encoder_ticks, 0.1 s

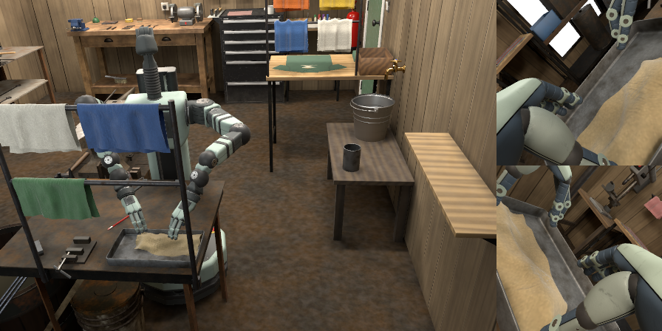R joints 125 2 21 98 -1 21 -16, 603 -24 802, 21 21 -96, 91 32 27, 78, tips 13 -6 105, 18 86 105, 3 85 105, -10 85 102. L joints 88 35 89 77 42 3 -73, 638 105 796, 3 -23 -97, -89 44 -12, 78, tips 13 7 104, 17 -82 106, 4 -86 105, -10 -86 102. Torso joints 593. Base. Camera 1912 309 1724, -88 4 -47, 7 100 -4
3472,2070,2289,3160,2037,2285,1869,78,13,-6,105,18,86,105,3,85,105,-10,85,102,3049,2447,3063,2924,2529,2086,1217,78,13,7,104,17,-82,106,4,-86,105,-10,-86,102,593,0,0,2048

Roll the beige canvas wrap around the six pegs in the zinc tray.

3459,2041,2319,3113,2104,2242,1946,76,13,-4,105,18,85,105,3,84,105,-10,86,102,3037,2442,3060,2914,2511,2083,1212,77,13,6,105,18,-85,105,4,-85,105,-10,-85,102,593,0,0,2048
